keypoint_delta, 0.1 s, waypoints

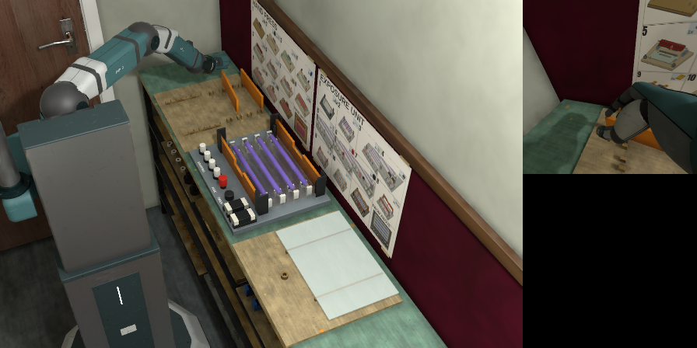R -171 1300 1983, -25 72 65, 93 0 36, 12, tips 15 27 124, 16 66 125, 6 44 74. Base. Camera 2225, 0 68 73, 100 0 0

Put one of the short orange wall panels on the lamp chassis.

R500500500496500498504500501t500500500i500500500m500500499 B459501478
